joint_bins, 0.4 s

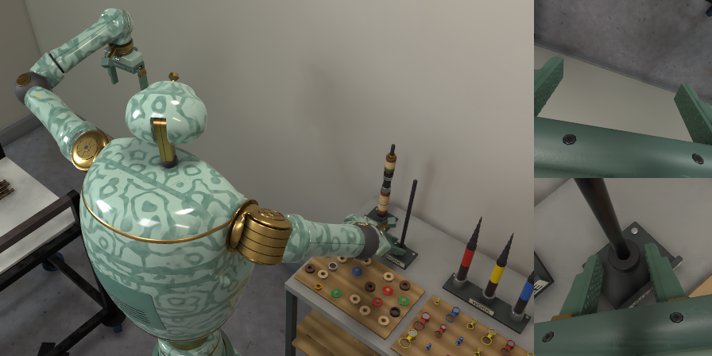R joints 59 29 -105 55 31 -63 -45, 587 -372 53, 59 -48 -64, -63 -78 0, 42. L joints 124 80 -100 103 154 -140 78, 373 460 478, 0 0 -100, 0 100 0, 110. Torso joints 432. Base. Camera -656 -718 1536, 60 40 -69, 55 -84 -1

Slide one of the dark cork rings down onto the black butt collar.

130 161 133 194 133 84 148 97 128 128 128 128 128 128 128 255 128 128 128 128
